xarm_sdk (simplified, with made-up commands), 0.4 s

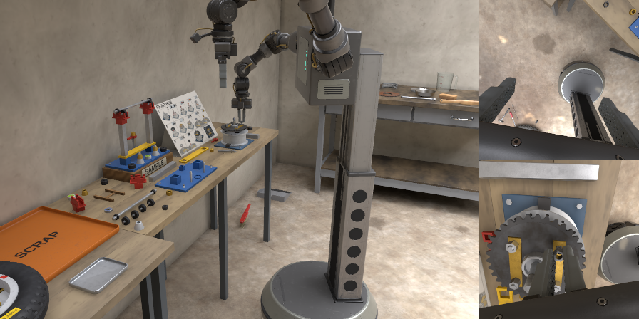R 357 -627 135, 0 0 -100, -99 16 0, 12. L 448 374 540, 0 0 -100, 0 -100 0, 110. Base. Camera 434 1746 785, -3 -94 -35, -100 3 0
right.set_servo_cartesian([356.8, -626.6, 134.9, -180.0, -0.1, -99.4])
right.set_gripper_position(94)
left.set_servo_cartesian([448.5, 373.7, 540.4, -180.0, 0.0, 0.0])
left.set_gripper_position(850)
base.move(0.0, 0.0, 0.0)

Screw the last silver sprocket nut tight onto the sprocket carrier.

right.set_servo_cartesian([356.5, -626.3, 125.0, -180.0, -0.1, -99.4])
right.set_gripper_position(3)
left.set_servo_cartesian([448.2, 373.9, 540.3, -180.0, 0.0, 0.0])
